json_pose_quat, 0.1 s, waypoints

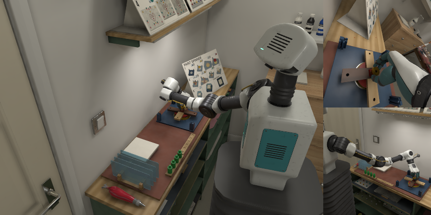R 421 -628 94, 0 0 -100, -62 -79 0, 23, tips 14 27 125, 24 65 125, 6 65 125, -10 43 56, -22 42 51. Base. Camera 139 734 970, 25 -81 -54, -96 -29 -1
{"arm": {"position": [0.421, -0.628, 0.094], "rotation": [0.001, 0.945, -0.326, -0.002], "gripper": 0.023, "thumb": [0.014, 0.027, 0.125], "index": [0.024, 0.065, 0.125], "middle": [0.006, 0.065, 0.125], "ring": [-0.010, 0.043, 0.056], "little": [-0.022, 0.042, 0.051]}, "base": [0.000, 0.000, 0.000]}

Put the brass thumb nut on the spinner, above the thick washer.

{"arm": {"position": [0.421, -0.628, 0.092], "rotation": [0.001, 0.971, -0.238, -0.002], "gripper": 0.028, "thumb": [0.014, 0.024, 0.125], "index": [0.024, 0.068, 0.125], "middle": [0.006, 0.068, 0.125], "ring": [-0.010, 0.043, 0.055], "little": [-0.021, 0.040, 0.053]}, "base": [0.000, -0.001, 0.000]}
